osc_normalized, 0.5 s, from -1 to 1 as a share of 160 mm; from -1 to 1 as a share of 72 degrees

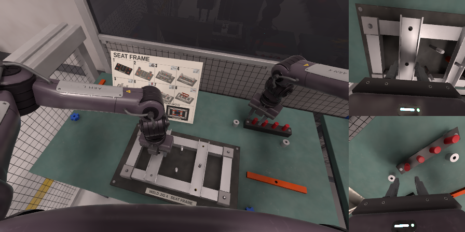R 558 -341 79, 0 1 -100, -64 -77 -1, 42. L 381 75 86, 0 0 -100, -22 -98 0, 43. Base. Head 3 56. Camera 129 2 713, 56 3 -83, 4 -100 0

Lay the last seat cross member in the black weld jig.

[0.101, -0.121, -0.007, 0.000, 0.000, -0.031, 0.23, 0.000, 0.000, 0.000, 0.000, 0.000, 0.000, 0.39, 0.000, 0.000, 0.000, 0.000, 0.000]
